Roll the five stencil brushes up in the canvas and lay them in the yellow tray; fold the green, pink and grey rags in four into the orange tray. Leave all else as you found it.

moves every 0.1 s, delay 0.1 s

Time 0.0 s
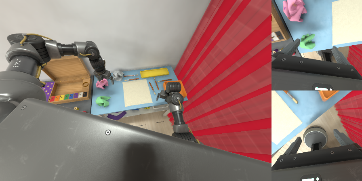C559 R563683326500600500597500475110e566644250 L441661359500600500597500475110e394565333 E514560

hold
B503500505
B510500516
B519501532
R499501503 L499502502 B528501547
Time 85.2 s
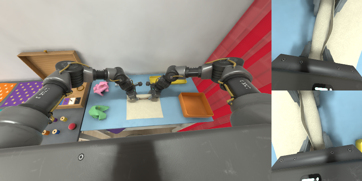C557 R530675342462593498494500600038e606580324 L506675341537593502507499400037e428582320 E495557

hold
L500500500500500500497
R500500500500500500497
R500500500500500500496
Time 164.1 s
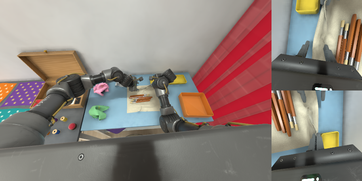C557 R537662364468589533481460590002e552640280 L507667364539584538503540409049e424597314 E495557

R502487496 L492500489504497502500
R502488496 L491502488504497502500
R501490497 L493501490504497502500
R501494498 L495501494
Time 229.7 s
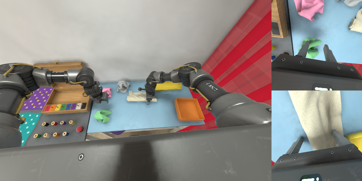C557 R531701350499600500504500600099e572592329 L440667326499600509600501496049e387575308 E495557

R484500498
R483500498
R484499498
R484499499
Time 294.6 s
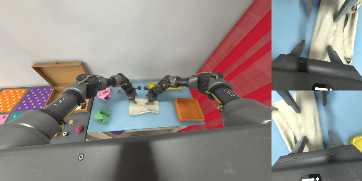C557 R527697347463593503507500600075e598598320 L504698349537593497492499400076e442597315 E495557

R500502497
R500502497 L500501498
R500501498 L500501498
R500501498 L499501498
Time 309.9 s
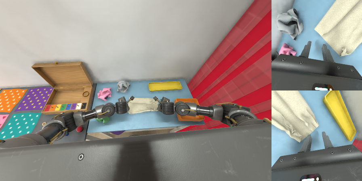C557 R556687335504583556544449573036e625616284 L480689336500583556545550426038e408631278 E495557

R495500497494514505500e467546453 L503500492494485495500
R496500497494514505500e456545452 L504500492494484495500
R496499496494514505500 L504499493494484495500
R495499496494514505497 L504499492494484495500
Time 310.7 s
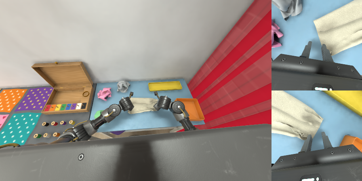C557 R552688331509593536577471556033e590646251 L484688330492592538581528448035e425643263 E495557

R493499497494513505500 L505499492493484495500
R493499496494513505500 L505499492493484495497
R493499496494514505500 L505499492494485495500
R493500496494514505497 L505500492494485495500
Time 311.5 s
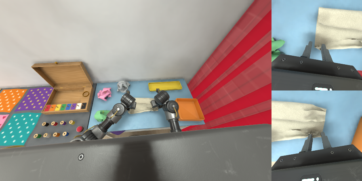C557 R546688327504599515597492524030e563649247 L488688323495599516599507488032e440646256 E495557

R494500497495511504500 L505499493495486495500
R496500497496509503500 L504499494496489496500
R497499498497506502500 L503499496497493498500
R499499499498503501500 L501499498498496499500
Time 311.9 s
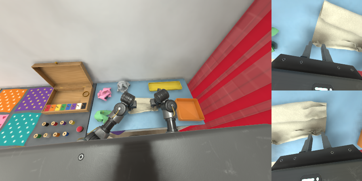C557 R544687325500600508600499509030e556649247 L490687320499600508600500506032e446646253 E495557

R499500500
hold
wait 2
R500501500 L500501500
R499502500 L500503500500500500509
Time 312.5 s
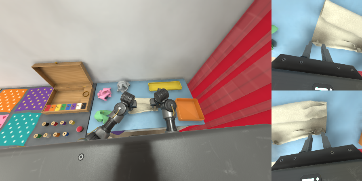C557 R544687325500600507600500508030e555648248 L490687320500600507600500508032e446646253 E495557

R498506501 L501506500
R497510501 L501509499500500500519
R496513501 L501513499
R496515501 L501516499
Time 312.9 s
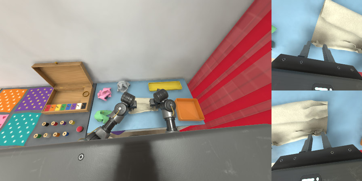C557 R543690326500600507600500508030e556649248 L490690320500600507600500508048e447646253 E495557

R497516502 L501517499
R498516501 L501516499
R500514500 L500515500
R500512500 L500512500
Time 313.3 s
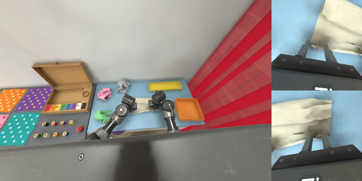C557 R542696326500600506600500508030e560649249 L491697319500600507600500508051e447646252 E495557

R500508500 L500507500
R500504500 L500504500
R499502500
hold
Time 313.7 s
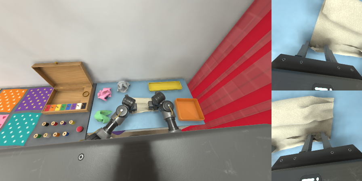C557 R542700326500600507600500508030e562649249 L491700319500600507600500508051e447647251 E495557

hold
R500499500500500500490 L500500500500500500490
R500500500500500500490
R500500500500500500490
hold
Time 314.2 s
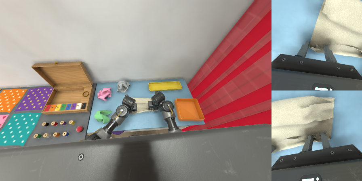C557 R542700326500600507600500508021e563649249 L491701320500600507600500508047e447647251 E495557

R500500500500500500504
hold
hold
hold
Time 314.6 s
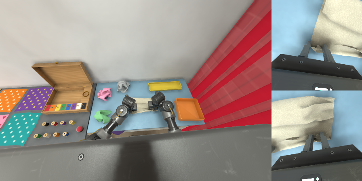C557 R542700326500600507600500508024e563649249 L491701320500600507600500508041e447647251 E495557

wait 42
R500500500500500500490 L500499499500500500490
R500500500500500500490
R500500500500500500494 L500500500
R500500500500500500504
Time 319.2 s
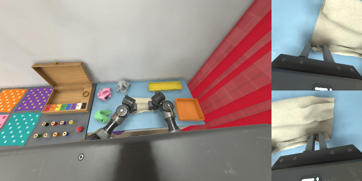C557 R542700326500600507600500508014e563649250 L491700319500600507600500508032e447647251 E495557

hold
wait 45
R500500500500500500491 L500500500500500500490
R500500500500500500491
R500500500500500500496
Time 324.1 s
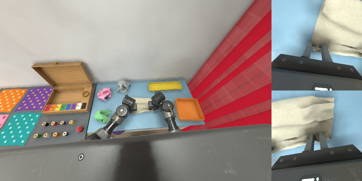C557 R542700326500600507600500508014e563649250 L491700319500600507600500508031e447647251 E495557

R500500499500500500503
hold
R500500500
hold
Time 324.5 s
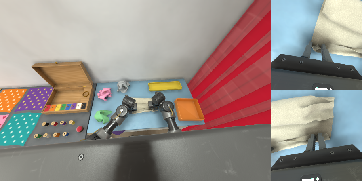C557 R542700326500600507600500508011e563649249 L491700319500600507600500508031e447647251 E495557

hold
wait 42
R500500500500500500495 L500500500500500500490
hold
hold
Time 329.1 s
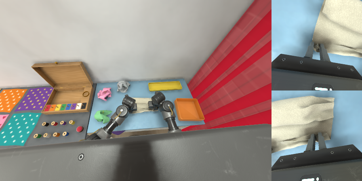C557 R542700326500600507600500508011e563649249 L491700319500600507600500508021e447647251 E495557

L500500500500500500497
R500500500500500500504
L500500500500500500504
hold
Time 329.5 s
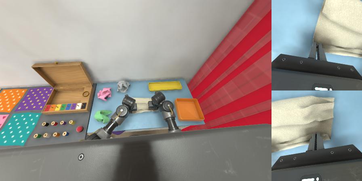C557 R542700326500600507600500508005e563649249 L491700319500600507600500508006e447647251 E495557

hold
R500500500500500500495 L500500500500500500495
L500500500500500500495
L500500500500500500495
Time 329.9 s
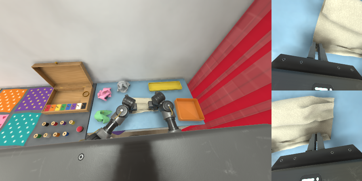C557 R542700326500600507600500508005e563649249 L491700319500600507600500508010e447647251 E495557

hold
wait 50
R500499500 L500499500
R500497500 L500497501
R499493501 L499492503
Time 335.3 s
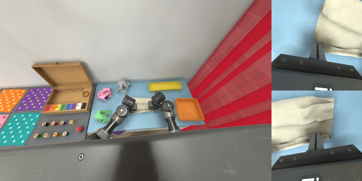C557 R542700326500600507600500508002e562649249 L491700319500600507600500508004e447647251 E495557

R499490502 L500487506
R500485504 L500483508
R500482505 L500481510
R499480506501501500500 L499480511501501500500
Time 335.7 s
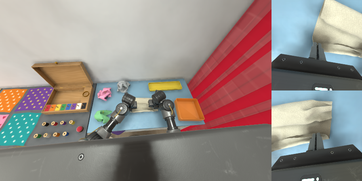C557 R542695327499600507600500508002e560649250 L491694322500600507600500508004e448646253 E495557

R500480508 L499481512
R500480509501501500500 L500481513501501500500
R499481509501501500500 L500480514501501501500
R500482509501501500500 L500481514501501501500
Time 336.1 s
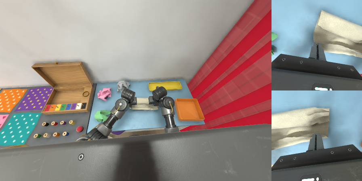C557 R541687331499600508600500506002e556648253 L490686328500600509600500507004e449645258 E495557

R500482509501501500500e489497510 L500482513501501500500
R499484507501501500500 L499484512501501500500
R499487506501501500500 L499486510501501500500
R500492504 L500491507
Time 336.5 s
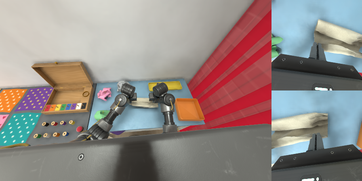C557 R541679334499600510600500505002e552647256 L490679333499600510600500505004e450643263 E495557

R500496502 L500495503
hold
hold
hold
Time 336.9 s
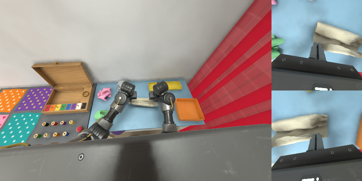C557 R541678335499599510600500505002e551647258 L490677334500599510600500505004e451642265 E495557

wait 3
R500500501 L500500501
R500500502 L500500503501500500500
R500499507 L500500507502500500500
R500499512500501500500 L499500511503501501500
R500499517 L499500516504501501500
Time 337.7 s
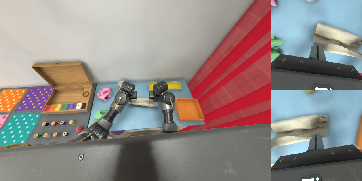C557 R541678336499599510600500505002e551646259 L490677336499599512600500505004e451642265 E495557

R500499519 L499500519505500500500
R500498521 L500500521505500500500
R500499522501501500500 L500501521505501500500
R500501521 L500502521505501500500
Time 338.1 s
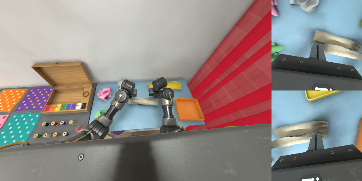C557 R541677344499600510600500504002e552645266 L490677343499598518600501504004e450640269 E495557

R500503520500501500500 L499504520505501501500
R500506519 L500507519504501501500
R500509519499501500500 L500510517504501500500
R501511518 L500511517504500500500
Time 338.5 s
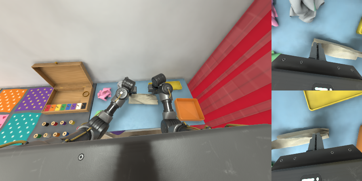C557 R541679353500600510600500502002e554643274 L490679352498597524600502503004e450638274 E495557

R501511517499501500500 L500512516504500500500
R500512517 L501513516503501500500
R500512517498500500500 L500513515503501500500
R501514515498500500500 L500514514
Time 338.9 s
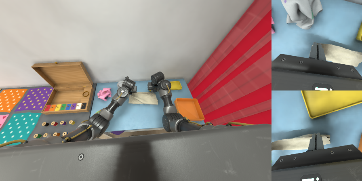C557 R541684360500600508600500501002e557640282 L490684359498596529600502502004e451636277 E495557

R500515513498500500500 L500515511
R500514511498500500500 L500513509501500500500
R500510509 L500511506
R500507505 L501507503
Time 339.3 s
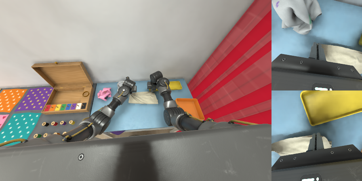C557 R541690366500600504600500501002e559636289 L490690364498595531600502502004e452634280 E495557

R500503502500500500500 L501503502
hold
R500500500
hold
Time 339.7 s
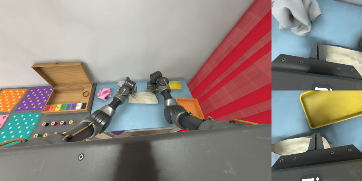C557 R541692368500600504600500501002e560635291 L490692365498595531600502502004e453633281 E495557

hold
hold
L500501499
R500501499 L500502499
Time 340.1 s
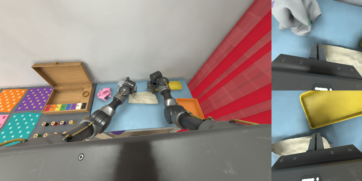C557 R541692368500600504600500501002e560635291 L490692365498595531600502502004e453633280 E495557

R500504499 L499504500
R500506499 L500506500
R500508499 L500508500
R500510498 L500510499
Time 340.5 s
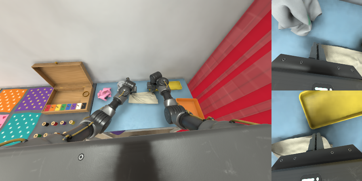C557 R541693367500600504600500501002e560635291 L490694365498595531600502502004e453633280 E495557

R501510498 L500509499
R500508498 L500507499
R500505499 L500505500
R500502500500500500528 L500502500500500500526
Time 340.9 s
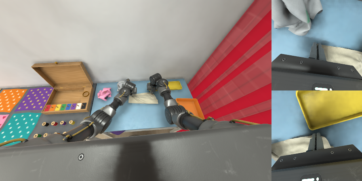C557 R541697367500600503600500501002e561635291 L490698365498595531600502502004e454633280 E495557

hold
L500500500
hold
hold
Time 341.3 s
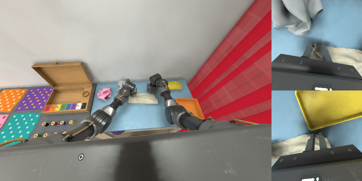C557 R541698367500600503600500501022e561635291 L490698365498595531600502502030e454633281 E495557

hold
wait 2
R500498499 L500499500
R500495499500500500503 L499498500
R500488499 L499495500
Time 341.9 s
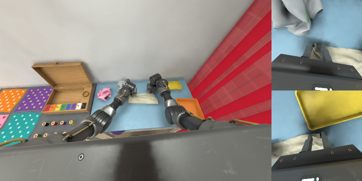C557 R541697366500600503600500501030e561635291 L490698365498595531600502502030e454633281 E495557

R499480499500500500505 L499491499
R498477499500498500500 L500486499
R496478498500495500504 L499482498
R495484495500491499500 L497480497
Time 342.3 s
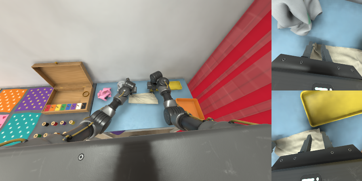C557 R541689366500600504600500503039e559636290 L490694365498595531600502502030e453634280 E495557

R493490493501487499503 L494481496500500500503
R491495492501484499500 L491484494
R491497492501482498503 L487486491500500500506
R491498492501482498500 L484489489
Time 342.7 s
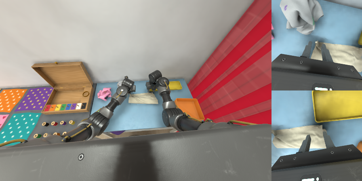C557 R538685363500600505597499523045e556637287 L487686362498595531600502502036e450635278 E495557

R491498492501482499504 L482492487499500500503
R491498491500483499500 L481493487
R491498491501483498503 L481493487499500500503
R491498492501483498500 L480493487
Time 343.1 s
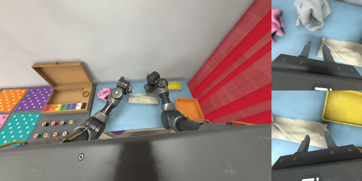C557 R534685360501600507588496547052e555638285 L479682357498595531600501502042e445639273 E495557

R491498492501483499503 L480493486499500501503
R491498492501483499500 L480493486
R491499492501484499500 L482493487
R495499495500490499500 L488495492
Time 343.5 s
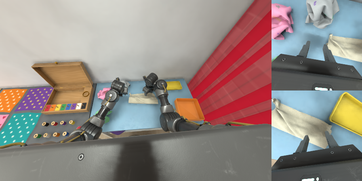C557 R530684356502600509573493568055e553639282 L471679351498595530600502502045e440642267 E495557

Re501501497
R500500501e505503496
R500501501500500500500e506503495
R500500500e506503496 L500500500
